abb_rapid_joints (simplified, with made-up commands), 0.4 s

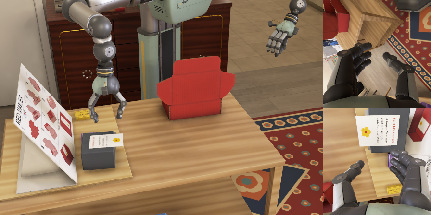R joints 109 93 -105 86 -84 -9 -156, 406 -685 139, 14 -15 -98, -53 -85 5, 63, tips 0 -41 145, 23 39 147, 0 39 147, -23 39 147. L joints 92 73 -102 117 -50 22 53, 458 209 134, 5 -64 -77, -7 76 -64, 27, tips 0 23 145, 23 -21 147, 0 -21 146, -23 -21 146. Torso joints 692. Base. Camera 1525 -1366 934, -66 55 -51, 65 76 -2
T_ROB_R: MoveAbsJ [108.9,93.0,-105.1,85.9,-84.5,-8.8,-155.8], v10, fine, tool0;
T_ROB_R: g_MoveTo 62.8;
T_ROB_R: Set_thumb [0.0,-41.1,144.8];
T_ROB_R: Set_index [23.0,39.2,146.6];
T_ROB_R: Set_middle [0.0,39.5,146.8];
T_ROB_R: Set_ring [-23.0,39.1,146.8];
T_ROB_L: MoveAbsJ [91.8,73.4,-102.2,117.2,-49.6,22.0,53.2], v10, fine, tool0;
T_ROB_L: g_MoveTo 26.8;
T_ROB_L: Set_thumb [0.0,23.1,145.0];
T_ROB_L: Set_index [23.0,-21.3,146.6];
T_ROB_L: Set_middle [0.0,-21.5,146.5];
T_ROB_L: Set_ring [-23.0,-21.3,146.5];
Set_torso [692.4];
Set_base [0.0,0.0,0.0];

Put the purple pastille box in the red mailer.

T_ROB_R: MoveAbsJ [87.1,93.3,-84.8,83.8,-84.5,-6.2,-158.1], v300, fine, tool0;
T_ROB_R: g_MoveTo 63.5;
T_ROB_R: Set_thumb [0.0,-41.5,144.8];
T_ROB_R: Set_index [23.0,39.5,146.6];
T_ROB_R: Set_middle [0.0,39.8,146.8];
T_ROB_R: Set_ring [-23.0,39.5,146.8];
T_ROB_L: g_MoveTo 26.7;
T_ROB_L: Set_thumb [0.0,22.8,145.1];
T_ROB_L: Set_index [23.0,-21.0,146.7];
T_ROB_L: Set_middle [0.0,-21.1,146.5];
T_ROB_L: Set_ring [-23.0,-21.6,146.6];
Set_base [0.0,0.1,0.0];
